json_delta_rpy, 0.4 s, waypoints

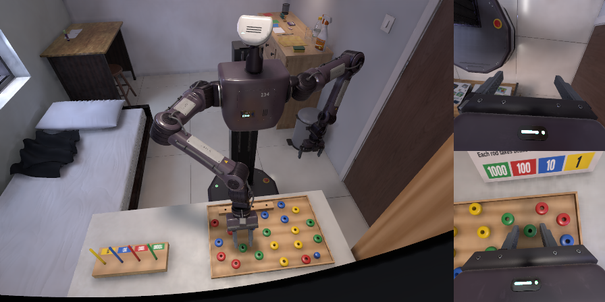R 606 -126 816, 50 0 -87, -1 -100 0, 44. L 53 380 644, 0 0 -100, 0 100 0, 110. Base. Camera 976 -221 1697, -70 8 -71, 12 99 -1

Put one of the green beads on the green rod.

{"right": {"position": {"x": 1.1, "y": -1.9, "z": -31.6}, "rotation": {"roll": -0.1, "pitch": 0.3, "yaw": -0.4}}, "left": {"position": {"x": -0.2, "y": -0.3, "z": 0.2}, "rotation": {"roll": 0.5, "pitch": -0.2, "yaw": 0.0}}, "base": {"forward": 0.4, "left": 0.5, "turn_left": 0.0}}
